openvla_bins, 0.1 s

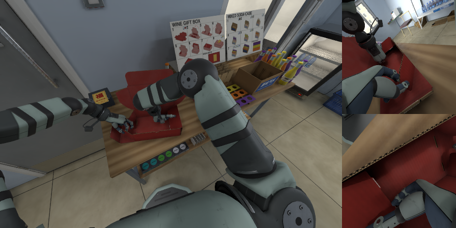R -23 26 660, 74 9 66, -62 47 63, 53, tips 33 -27 94, 17 32 98, 3 46 105, -10 46 102. L -251 87 605, 5 74 67, -97 21 -16, 10, tips 26 -39 101, 20 -47 102, 4 -77 105, -6 -24 65. Base. Camera 1369, 0 -62 -79

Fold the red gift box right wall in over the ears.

128 128 128 128 128 128 195 128 128 128 129 128 128 128 128 128 128 128 128 128 128 128 128 128 128 0 128 128 128 128 128 128 128 128 128 128 128 128 128 128 128
